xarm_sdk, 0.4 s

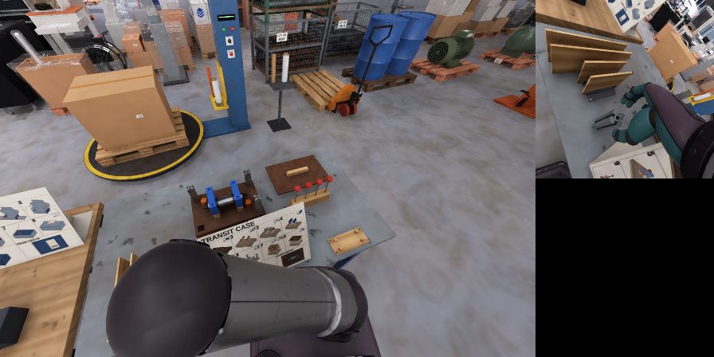R 166 434 959, 0 0 -100, 56 83 0, 54, tips 15 12 124, 24 81 125, 7 81 126, -10 40 66, -21 39 59. Base. Camera 17 152 1701, 63 -4 -77, -6 -100 0
arm.set_servo_cartesian([165.6, 433.6, 959.1, 180.0, -0.1, 145.9])
arm.set_gripper_position(476)
arm.move_thumb(14.9, 12.4, 124.5)
arm.move_index(23.8, 81.0, 125.2)
arm.move_middle(6.8, 81.4, 125.5)
arm.move_ring(-9.8, 40.2, 66.1)
arm.move_little(-21.1, 38.7, 59.3)
base.move(0.0, 0.0, 0.0)

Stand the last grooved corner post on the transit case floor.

arm.set_servo_cartesian([165.7, 433.7, 937.9, 180.0, -0.1, 146.4])
arm.set_gripper_position(383)
arm.move_thumb(14.9, 17.4, 124.5)
arm.move_index(23.8, 76.0, 125.2)
arm.move_middle(5.8, 76.4, 125.5)
arm.move_ring(-9.9, 40.2, 66.4)
arm.move_little(-20.8, 38.6, 59.3)
